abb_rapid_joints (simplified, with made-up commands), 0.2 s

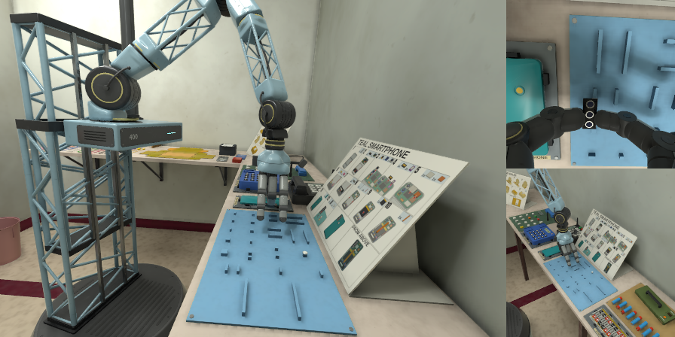R joints -26 43 -29 119 42 28 42, 621 13 41, 1 -2 -100, 23 -97 2, 11, tips 0 -19 158, 30 115 164, 0 15 160, -30 115 164. Torso joints 530. Camera 740 -684 314, -25 94 -22, 96 27 6
MoveAbsJ [-25.6,42.8,-28.9,119.2,41.7,27.6,42.4], v10, fine, tool0;
g_MoveTo 10.7;
Set_thumb [0.0,-19.0,157.8];
Set_index [30.3,115.4,164.0];
Set_middle [0.0,15.0,159.9];
Set_ring [-30.3,115.5,164.4];
Set_torso [530.5];

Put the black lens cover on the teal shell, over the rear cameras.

MoveAbsJ [-32.0,43.3,-29.1,118.1,41.7,28.5,48.9], v400, fine, tool0;
g_MoveTo 7.1;
Set_thumb [0.0,-18.2,157.2];
Set_index [30.3,115.3,164.1];
Set_middle [0.0,12.8,158.8];
Set_ring [-30.3,116.1,163.8];
